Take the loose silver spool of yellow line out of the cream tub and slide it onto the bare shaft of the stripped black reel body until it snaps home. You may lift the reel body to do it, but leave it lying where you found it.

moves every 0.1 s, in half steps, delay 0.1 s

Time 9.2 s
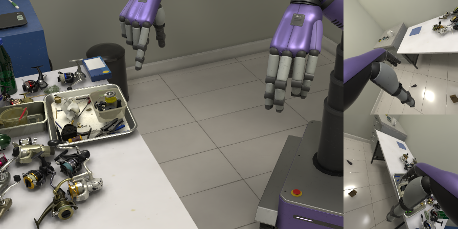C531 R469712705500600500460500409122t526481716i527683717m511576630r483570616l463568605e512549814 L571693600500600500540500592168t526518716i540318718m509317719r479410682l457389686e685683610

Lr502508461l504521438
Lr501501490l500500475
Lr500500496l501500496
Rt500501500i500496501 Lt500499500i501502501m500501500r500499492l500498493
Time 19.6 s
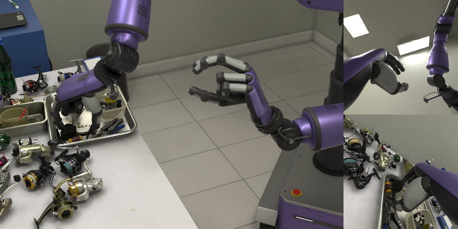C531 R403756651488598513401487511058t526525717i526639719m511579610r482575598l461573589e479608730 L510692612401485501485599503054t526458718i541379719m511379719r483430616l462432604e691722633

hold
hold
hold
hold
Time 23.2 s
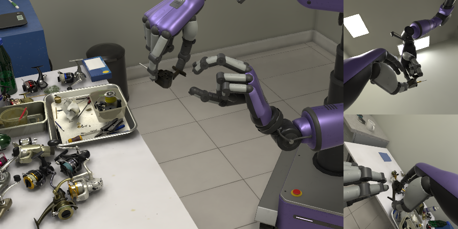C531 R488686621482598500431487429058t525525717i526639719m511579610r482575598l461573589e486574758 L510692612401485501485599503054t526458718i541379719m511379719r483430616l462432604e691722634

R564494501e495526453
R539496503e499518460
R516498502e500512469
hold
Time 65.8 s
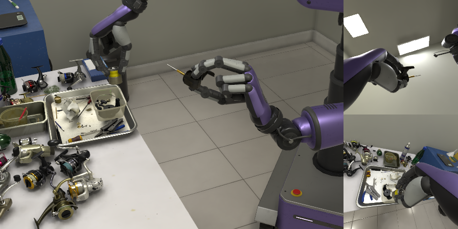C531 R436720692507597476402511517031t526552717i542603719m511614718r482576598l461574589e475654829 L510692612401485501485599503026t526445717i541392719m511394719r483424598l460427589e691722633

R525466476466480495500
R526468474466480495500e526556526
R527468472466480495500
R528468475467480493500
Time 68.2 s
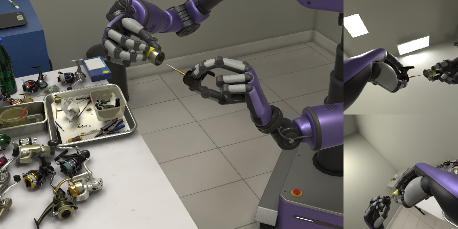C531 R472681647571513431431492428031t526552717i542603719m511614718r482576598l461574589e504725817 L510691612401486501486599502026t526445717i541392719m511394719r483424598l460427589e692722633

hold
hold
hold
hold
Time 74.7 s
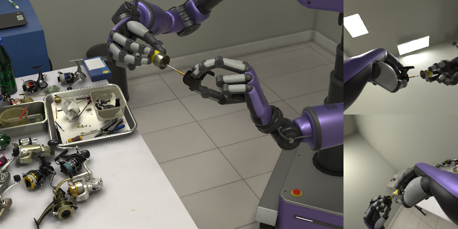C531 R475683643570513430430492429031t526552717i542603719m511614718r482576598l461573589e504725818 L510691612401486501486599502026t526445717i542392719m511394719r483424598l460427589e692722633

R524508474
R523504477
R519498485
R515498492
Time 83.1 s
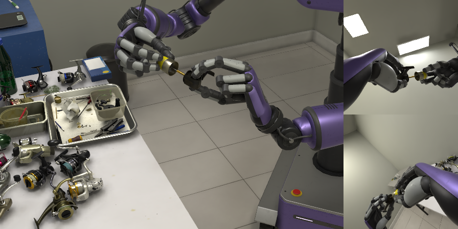C531 R482685636571512430431492428030t526552717i542603719m510614718r482576598l461573589e504727814 L510691612401486501486599502026t526445717i542392719m511394719r483424598l460427589e692722633

Li498510497
Rt500527492
hold
hold
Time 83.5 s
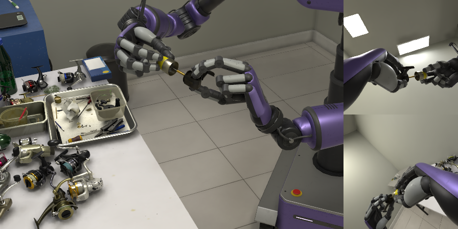C531 R482685636571512431431492428030t526552717i542603719m510614718r482576598l461573589e504727814 L510691612401486501486599502026t526445717i541392719m511394719r483424598l460427589e692722633

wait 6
Lt501470490
hold
R507498498
R512498493
R516500488
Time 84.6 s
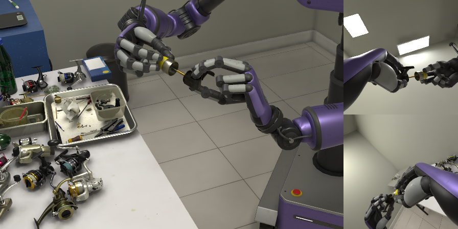C531 R482685635571512431431492428030t526552717i542603719m510614718r482576598l461573589e504727814 L510691612401486501486599502026t526445717i541392719m511394719r483424598l460427589e692722633

R518500486
R518500486
R518500488
R515500492
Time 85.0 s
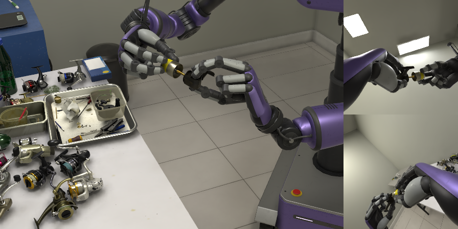C531 R485685632571512431431492428030t526552717i542603719m510614718r482576598l461573589e504727812 L510691612401486501486599502026t526445717i541392719m511394719r483424598l460427589e692722633

R512500493
R507500496
R507498498 Lt502470490
R506498500
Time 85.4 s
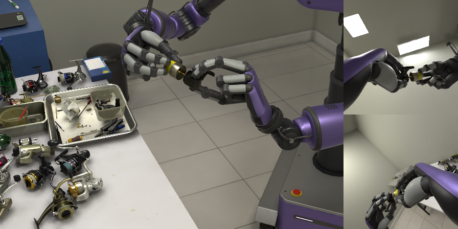C531 R488686630571512431431492428030t526552717i542603719m510614718r482576598l461573589e503727811 L510691612401486501486599502026t526445717i541392719m511394719r483424598l460427589e692722633

hold
hold
hold
hold
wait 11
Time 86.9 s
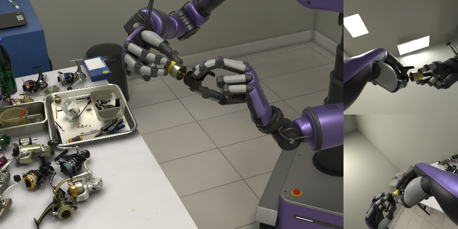C531 R488686629571512430431492428030t526552717i542603719m510614718r482576598l461573589e503727811 L510691612401486501486599502026t526445717i541392719m511394719r483424598l460427589e692722633

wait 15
R501498504
R498496506
R498496508
R498496506
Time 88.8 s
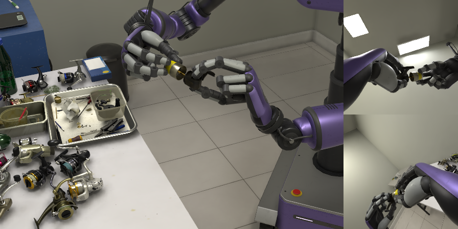C531 R488686630571512430431492428030t526552717i542603719m510614718r482576598l461573589e503727811 L510691612401486501486599502026t526445717i541392719m511394719r483424598l460427589e692722633

R499498504
hold
hold
hold
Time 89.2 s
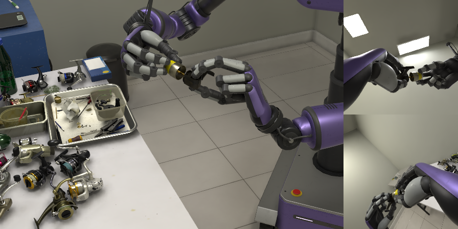C531 R487686630571512431431493428030t526552717i542603719m510614718r482576598l461573589e504727811 L510691612401486501486599502026t526445717i541392719m511394719r483424598l460427589e691722633

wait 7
Rt500522494i498494498m500486495
R503498503t500508498i499498499m500495498
Rt500499500i500501500m500501500l500500501
Rt500498500i500502500m500502500l500500501
R501496502t500497500i500503500m500503500l501500500
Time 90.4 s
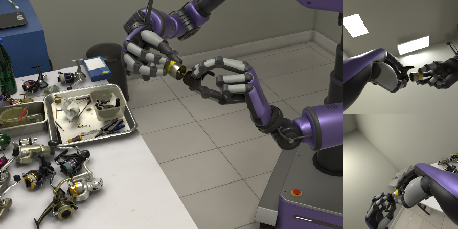C531 R487686630571512430431492428034t525550717i542604719m510616718r482576598l461573589e504727811 L510691612401486501486599502026t526445717i541392719m511394719r483424598l460427589e692722633

Rt500497500i500504500m500503500l501500500
Rt501491500i500516500m500509500r500500505l501499503
Rt501493500m501506500r500496510l502496509
Ri500511501m501502501r500498506l502494508
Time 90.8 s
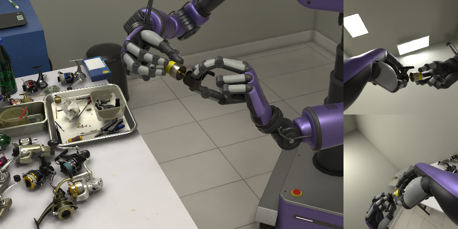C531 R487685630571512431431492428050t526544717i542616719m510623718r482575601l461573591e503727811 L510691612401486501486599502026t526445717i541392719m511394719r483424598l460427589e692722633

Rr500497509l501498507
Rr500498508l500501505
Rr500497506l501501505
Rr500500503l501500503
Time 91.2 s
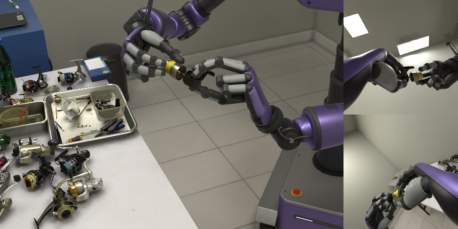C531 R487685630571512431431492428056t526541717i542622720m511623719r483571613l462569601e503727811 L510691612401486501486599502026t526445717i541392719m511394719r483424598l460427589e692722633

Rr500500502l501499502
R495496511
R486494519
R478488527505500505500l501500501
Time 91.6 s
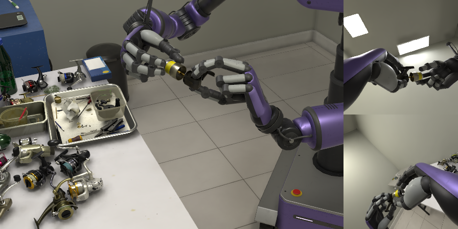C531 R486685631571512430431492428056t526541717i542622720m511623719r483570615l462568604e504727812 L510691612401486501486599502026t526445717i541392719m511394719r483424598l460427589e692722633

R475480528511500513500
R487458523515502519500
R506442514521502522500 L503496503
R524428505522502525500e409368507
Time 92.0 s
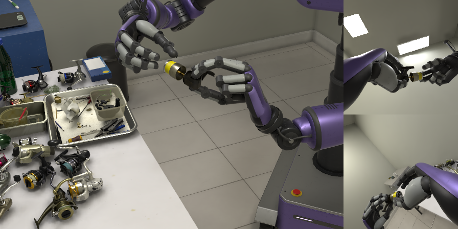C531 R483681636568524431430492429056t526541717i542622720m511623719r483570616l463568604e498719817 L510691612401486501486599502026t526445717i541392719m511394719r483424598l460427589e692722633

R532424499522502525500e412362494
R523450498514502516500
R510478503504500507500
hold
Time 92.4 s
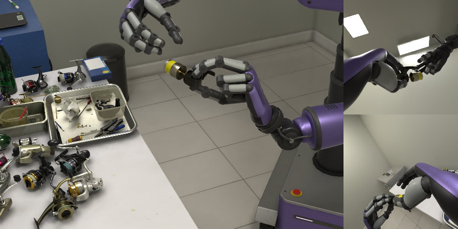C531 R487670635562543434430492429056t526541717i542622720m511623719r483570616l463568604e483694820 L511691612401485501485599502026t526445717i541392719m511394719r483424598l460427589e691722633

hold
hold
hold
hold
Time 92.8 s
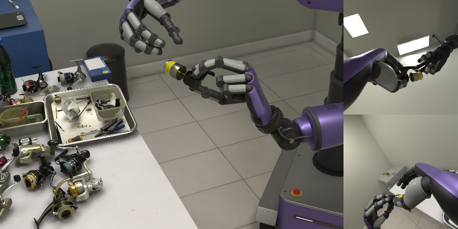C531 R487670635562542434430492429056t526541717i542622720m511623719r483570616l463568604e483695820 L510691612401486501486599502026t526445717i541392719m511394719r483424598l460427589e692722633

R503496505
hold
hold
hold
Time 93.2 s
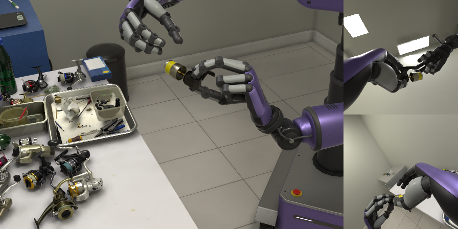C531 R487669635562542434430492429056t526541717i542622720m511623719r483570616l463568604e484695820 L510691612401486501486599502026t526445717i541392719m511394719r483424598l460427589e692722633

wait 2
Rt500498501i500504501m500498499
Rt499484503i497520503m498480486
Rt499463503i492540502m498457456
Rt501456500i489546498m499461433
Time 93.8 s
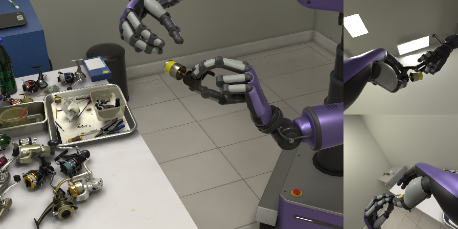C531 R487670635562542434430492429061t526536719i541630721m510615715r483570616l463568604e484695820 L510691612401486501486599502026t526445717i541392719m511394719r483424598l460427589e692722633

Rt501460496i491535495m502483437
Rt501476495i493518495m502495466
Rt500489497m501496487
Rm500499492
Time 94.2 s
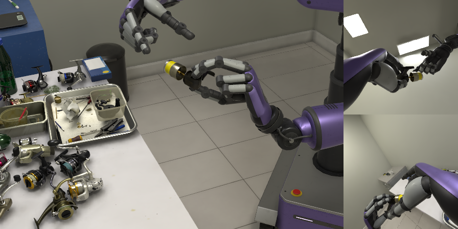C531 R487670635562542434430492429118t526485717i529680718m511578638r483570616l463568604e484695820 L510691612401486501486599502026t526445717i541392719m511394719r483424598l460427589e692722633

Rm500501494
R503498503t500508502i500492502
R513494497507500510500t500518502i500481502
R523492492519502520500t500517501i499482501
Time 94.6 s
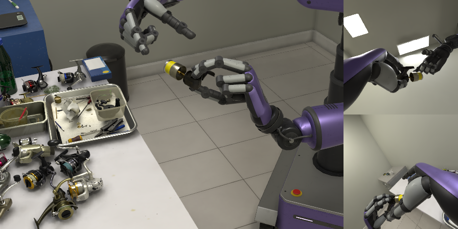C531 R487670635562542434430492429119t526483716i527680718m511576630r483570616l463568604e484695820 L510691612401486501486599502026t526445717i541392719m511394719r483424598l460427589e692722633

R526488491521504522500t500511500i500487500
R522492496517504519500t500511500i500487500e459414470
R514496502514504516500t500513500i500486500e470440467
R510496501512504516500t500512500i500494500e475454464
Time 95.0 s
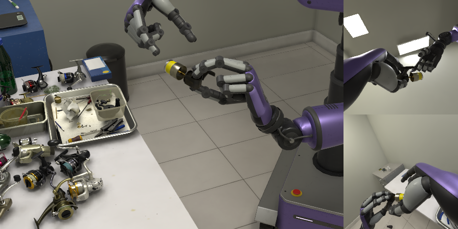C531 R491670633555558440431492428087t527503718i527657719m511576630r483570616l463568604e476677818 L510691612401486501486599502026t526445717i541392719m511394719r483424598l460427589e692722633

R513494499510502515500t500499500i500498500e480470455
R515494498511502513500t500507500i500488500m500500497r500500498l500500498e483496443
R513494497511502513500t500503500i500497500m500500499r500501500l501500500e487524428
R514494496511502513500m500500501r500500501l500500501e491548412
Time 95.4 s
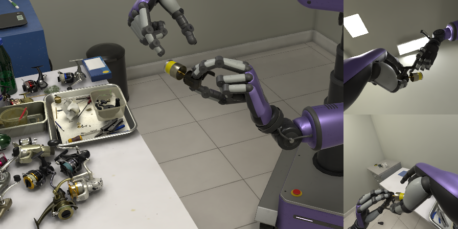C531 R493670632547569445430491429073t527512718i527646719m511576630r483570615l463569604e472668813 L510691612401486501486599502026t526445717i541392719m511394719r483424598l460427589e692722633

R517494492510502515500t500501500r500500501l500500501e495562399
R519494491512502518500e499564385
R522496489515500519500e499550379
R524494488517500519500e497528379
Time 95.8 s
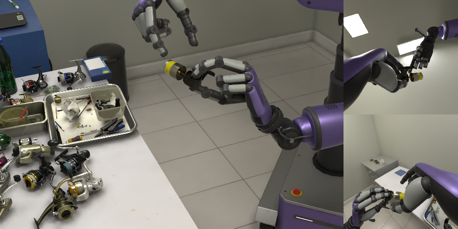C531 R495670630538579451429490430069t527517718i527646719m511576630r483570616l462568604e470674799 L510692612401486501486599502026t526445717i541392719m511394719r483424598l460427589e692722633

R524494488517500519500
R525494486517500519500
R527494485519502522500
R530496483523502523500
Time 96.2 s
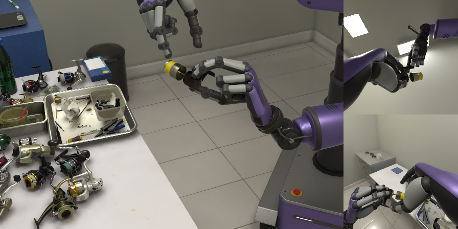C531 R499670628525589461430489430069t527517718i527646719m511576630r483570616l462569604e469675779 L510692612401486501486599502026t526445717i541392719m511394719r483424598l460427589e692722633

R532496482524502525500
R533498480525500528500
R535504479525500528500
R538512477527502528500
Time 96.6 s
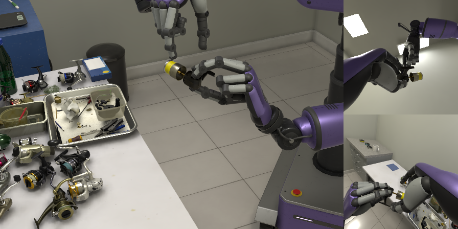C531 R503670625507597477430488430069t527517718i527646719m511576630r483570616l462569604e470671754 L510692612401486501486599502026t526445717i541392719m511394719r483424598l460427589e692722633

R538522475527502528500e530466388
R540530476527502528500e524446407
R529524485519500520500e517454438
R514510494508498508500e510482472
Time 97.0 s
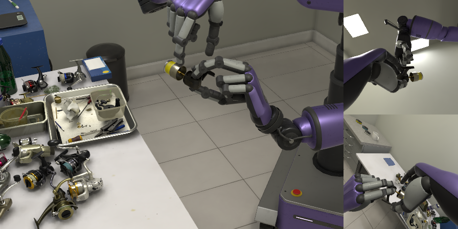C531 R509675621486599497430488430069t527517718i527646719m511576630r483570616l462569604e475662732 L510692612401486501486599502026t526445717i541392719m511394719r483424598l460427589e692722633

hold
hold
hold
hold
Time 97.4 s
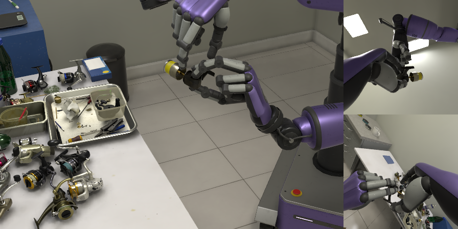C531 R510676620482598501431488429069t527517718i527646719m511576630r483570616l462569604e476658729 L510691612401486501486599502026t526445717i541392719m511394719r483424598l460427589e692722633

R503498503
R504500501
hold
hold
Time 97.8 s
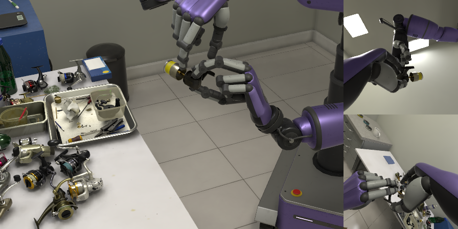C531 R510677620482598500431488429069t527517718i527646719m511576630r483570616l462569604e476659729 L510691612401486501486599502026t526445717i541392719m511394719r483424598l460427589e692722633

hold
hold
hold
R501498502
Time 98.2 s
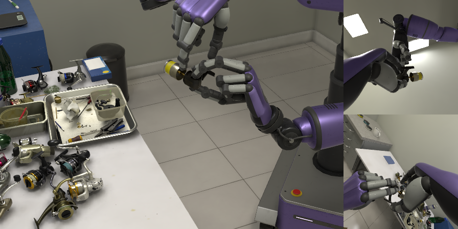C531 R510677620482598500431488429069t527517718i527646719m511576630r483570616l462569604e476659729 L510691612401486501486599502026t526445717i541392719m511394719r483424598l460427589e692722633

hold
hold
hold
hold
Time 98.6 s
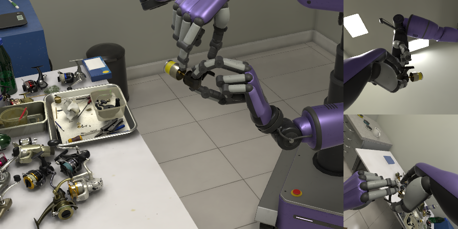C531 R510677620482598500431488429069t527517718i527646719m511576630r483570616l462569604e476659729 L510691612401486501486599502026t526445717i541392719m511394719r483424598l460427589e692722633

hold
hold
hold
hold
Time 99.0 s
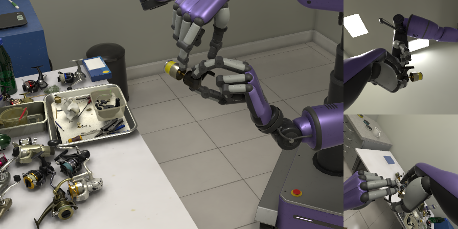C531 R510677620482598500431488429069t527517718i527646719m511576630r483570616l462569604e476659729 L510691612401486501486599502026t526445717i541392719m511394719r483424598l460427589e692722633

hold
hold
hold
hold
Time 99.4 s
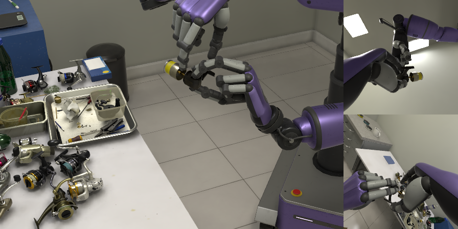C531 R510677620482598500431488429069t527517718i527646719m511576630r483570616l462569604e476659729 L510691612401486501486599502026t526445717i541392719m511394719r483424598l460427589e692722633

hold
hold
hold
hold
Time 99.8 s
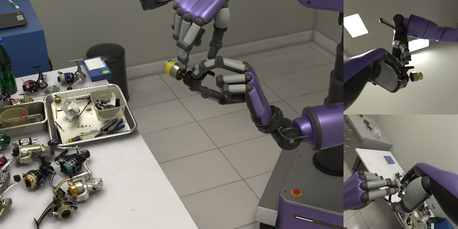C531 R510677620482598500431488429069t527517718i527646719m511576630r483570616l462569604e476659729 L510691612401486501486599502026t526445717i541392719m511394719r483424598l460427589e692722633

hold
hold
hold
hold
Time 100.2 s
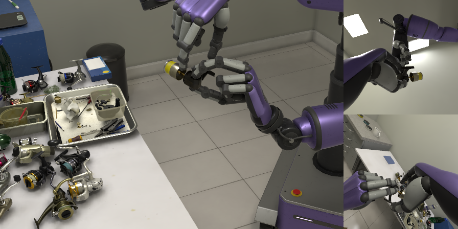C531 R510677620482598500431488429069t527517718i527646719m511576630r483570616l462569604e476659729 L510691612401486501486599502026t526445717i541392719m511394719r483424598l460427589e692722633

Lt503470490
hold
hold
Li498511497
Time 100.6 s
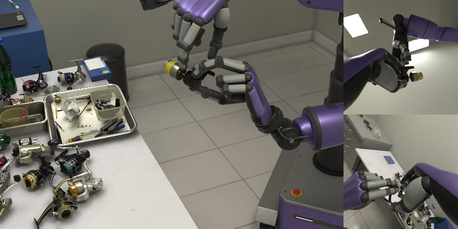C531 R510677620482598500431488429069t527517718i527646719m511576630r483570616l462569604e476659729 L510691612401486501486599502026t526445717i541392719m511394719r483424598l460427589e692722633

Lt502470490
hold
hold
hold
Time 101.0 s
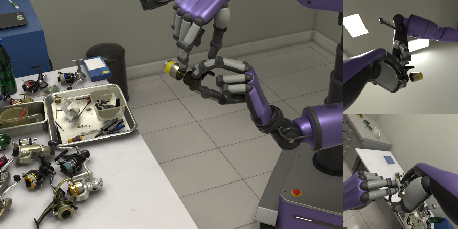C531 R510677620482598500431488429069t527517718i527646719m511576630r483570616l462569604e476659729 L510691612401486501486599502026t526445717i541392719m511394719r483424598l460427589e692722633

hold
hold
hold
hold
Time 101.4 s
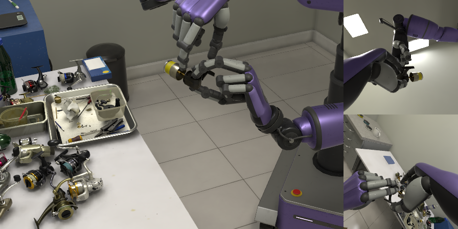C531 R510677620482598500431488429069t527517718i527646719m511576630r483570616l462569604e476659729 L510691612401486501486599502026t526445717i541392719m511394719r483424598l460427589e692722633

hold
hold
hold
hold
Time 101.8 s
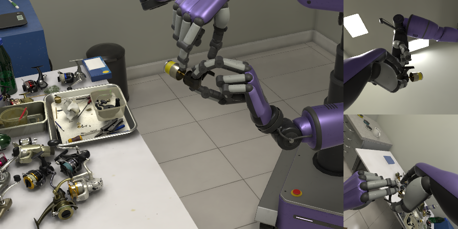C531 R510677620482598500431488429069t527517718i527646719m511576630r483570616l462569604e476659729 L510691612401486501486599502026t526445717i541392719m511394719r483424598l460427589e692722633

hold
hold
hold
hold
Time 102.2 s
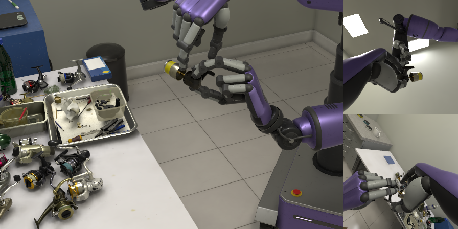C531 R510677620482598500431488429069t527517718i527646719m511576630r483570616l462569604e476659729 L510691612401486501486599502026t526445717i541392719m511394719r483424598l460427589e692722633

hold
hold
hold
hold
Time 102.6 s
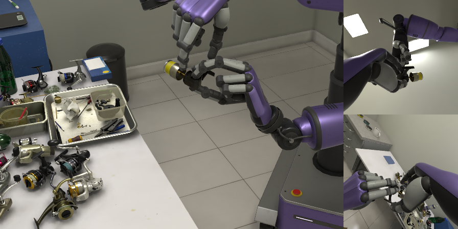C531 R510677620482598500431488429069t527517718i527646719m511576630r483570616l462569604e476659729 L510691612401486501486599502026t526445717i541392719m511394719r483424598l460427589e692722633

hold
hold
hold
hold
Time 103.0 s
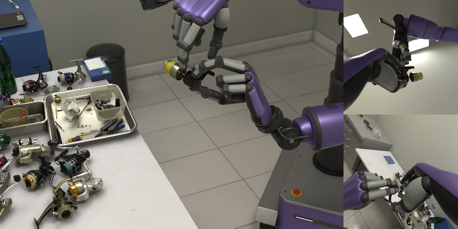C531 R510677620482598500431488429069t527517718i527646719m511576630r483570616l462569604e476659729 L510691612401486501486599502026t526445717i541392719m511394719r483424598l460427589e692722633

hold
hold
hold
hold
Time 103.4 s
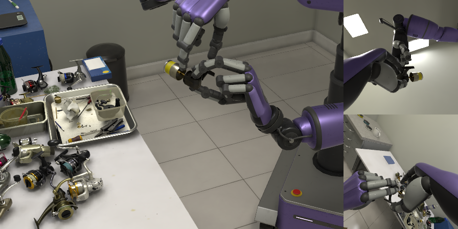C531 R510677620482598500431488429069t527517718i527646719m511576630r483570616l462569604e476659729 L510691612401486501486599502026t526445717i541392719m511394719r483424598l460427589e692722633

hold
hold
hold
hold
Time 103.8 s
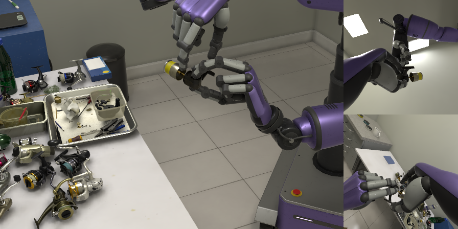C531 R510677620482598500431488429069t527517718i527646719m511576630r483570616l462569604e476659729 L510691612401486501486599502026t526445717i541392719m511394719r483424598l460427589e692722633

hold
hold
hold
hold
